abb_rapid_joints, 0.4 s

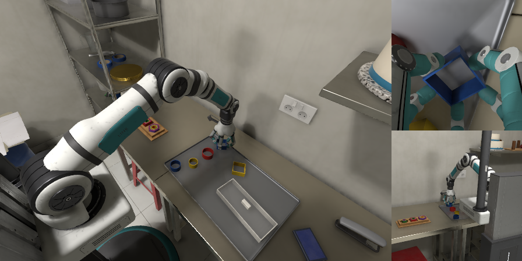R joints -4 62 70 0 48 49, 719 41 846, 0 0 -100, 71 -71 0, 55, tips 0 -36 146, 33 -11 146, 21 29 146, -20 29 146, -33 -10 146. Torso joints 737. Base. Camera 140 -377 1595, 49 54 -69, 76 -65 3
MoveAbsJ [-3.5,61.5,69.9,-0.2,48.4,48.7], vmax, fine, tool0;
g_MoveTo 55.4;
Set_thumb [0.0,-35.9,146.5];
Set_index [32.9,-10.7,146.0];
Set_middle [20.7,29.3,145.9];
Set_ring [-20.0,29.2,146.0];
Set_little [-32.5,-10.3,145.7];
Set_torso [736.8];
Set_base [0.0,0.0,0.0];

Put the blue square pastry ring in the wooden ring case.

MoveAbsJ [-6.8,52.3,76.5,0.3,51.2,56.9], vmax, fine, tool0;
g_MoveTo 40.8;
Set_thumb [0.0,-30.0,144.7];
Set_index [27.6,-9.3,144.4];
Set_middle [18.1,25.1,144.5];
Set_ring [-16.4,22.8,143.8];
Set_little [-27.1,-9.0,143.6];
